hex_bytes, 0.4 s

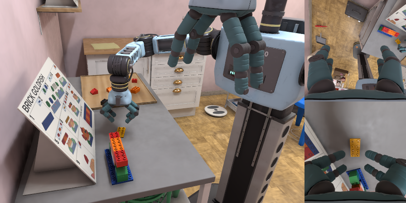R -102 453 729, -1 100 0, 100 1 -2, 38, tips 19 -27 111, 19 27 112, -19 28 113, -19 -27 112. L 95 105 331, 0 100 0, -61 0 79, 112, tips 19 66 131, 19 -66 131, -19 -66 131, -19 66 131. Base. Camera 511, 2 45 89, 100 -4 0

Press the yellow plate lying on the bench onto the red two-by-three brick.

80B7FF8218047FD80FADF7F48077FB8007FA7EE8007F27F88008047F7802800804800800800000800800800800800800800800800800800800800800800
